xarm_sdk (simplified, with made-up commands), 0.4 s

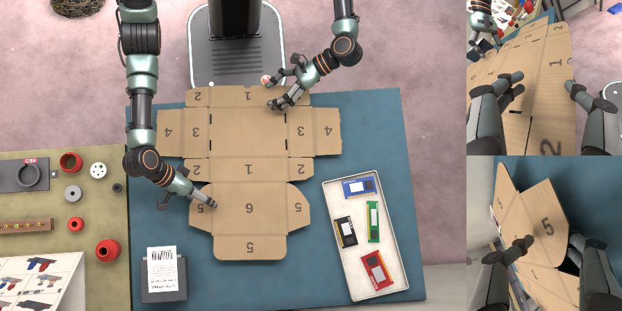R 682 -132 896, 41 61 -67, -35 -58 -74, 33, tips 0 -25 146, 12 24 147, -12 24 147. L 392 71 892, 31 -83 -47, -86 -3 -51, 64, tips 0 42 146, 12 -40 147, -12 -40 147. Base. Camera 754 -64 2161, -15 1 -99, 7 100 0
right.set_servo_cartesian([681.7, -132.5, 896.4, -132.4, -1.3, -32.8])
right.set_gripper_position(219)
right.move_thumb(0.0, -25.2, 145.7)
right.move_index(11.5, 24.4, 146.8)
right.move_middle(-11.5, 24.4, 146.8)
left.set_servo_cartesian([391.6, 70.7, 892.0, -132.3, -46.0, -126.2])
left.set_gripper_position(434)
left.move_thumb(0.0, 41.5, 145.8)
left.move_index(11.5, -40.0, 146.5)
left.move_middle(-11.5, -39.8, 146.5)
base.move(0.0, 0.0, 0.0)

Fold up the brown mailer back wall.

right.set_servo_cartesian([666.7, -133.3, 894.8, -129.7, -10.6, -19.8])
right.set_gripper_position(0)
right.move_thumb(0.0, -3.8, 137.6)
right.move_index(11.5, 7.7, 141.7)
right.move_middle(-11.5, 7.4, 141.6)
left.set_servo_cartesian([395.0, 71.6, 901.2, -134.7, -48.6, -121.4])
left.set_gripper_position(454)
left.move_thumb(0.0, 44.0, 144.8)
left.move_index(11.5, -40.4, 146.5)
base.move(-0.1, 0.1, 0.0)
